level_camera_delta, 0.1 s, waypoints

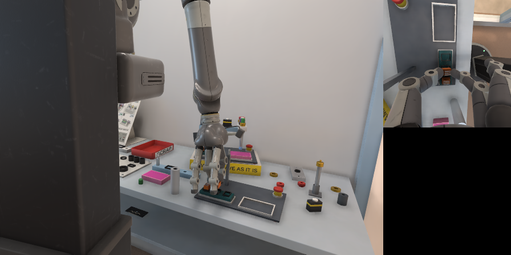R 93 315 701, 15 97 -19, -50 -10 -86, 15, tips 0 -21 175, 30 94 177, 0 18 177, -30 94 177. Base. Camera 385, 1 21 98, 100 -4 0

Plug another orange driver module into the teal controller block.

R500500500500500500486t500507498i500500500m500490497r500500500 B499500500
